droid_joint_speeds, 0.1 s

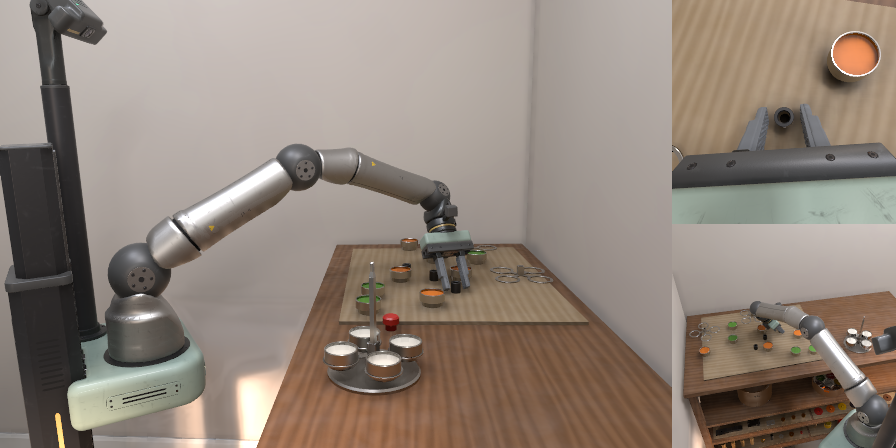R joints 5 55 4 56 -38 80 -67, 692 -158 28, -14 -56 -82, -97 25 0, 37. Torso joints 388. Base. Camera -73 -1094 406, 44 88 -19, 89 -45 -3

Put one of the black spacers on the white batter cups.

[0.00, 0.00, 0.00, 0.00, 0.00, 0.01, 0.00, 0.89, 0.000, 0.000, 0.000, 0.00]
